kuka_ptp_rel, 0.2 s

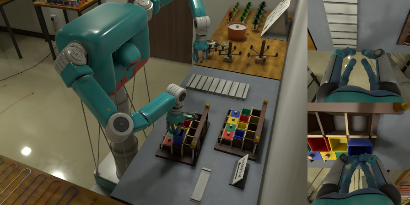R joints 50 27 -62 98 -124 96 20, 391 -99 123, -1 -4 -100, -60 -80 4, 1, tips 0 -6 121, 7 0 122, 0 8 122, -7 0 122. L joints 73 92 -91 129 -94 65 14, 326 379 229, -1 0 -100, 78 -63 -1, 23, tips 0 18 123, 18 0 123, 0 -18 123, -18 0 123. Torso joints 531. Base. Camera 784 -948 1045, -39 67 -62, 88 47 -5

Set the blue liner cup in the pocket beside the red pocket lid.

R: PTP_REL {A1 -0.30, A2 -0.15, A3 -0.32, A4 -0.44, A5 -0.40, A6 -0.51, A7 -0.19}
R: GRIP(0.0)
L: GRIP(22.7)
